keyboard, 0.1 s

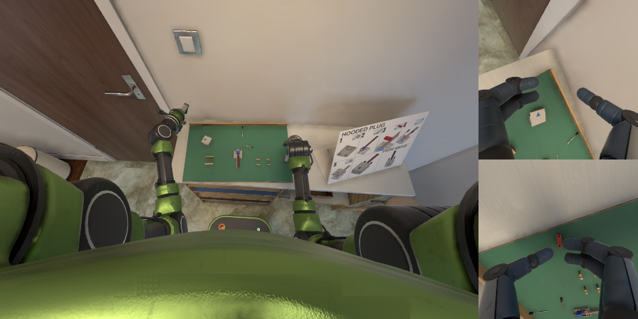R 250 854 390, 1 100 6, -26 6 -96, 14, tips 0 -16 129, 12 15 130, -12 15 130. L -278 746 535, -7 81 58, 49 -48 73, 53, tips 0 35 133, 12 -35 134, -12 -35 134. Camera 899, 0 92 39, 100 0 0

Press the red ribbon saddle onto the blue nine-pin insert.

R> f7 k1 x1
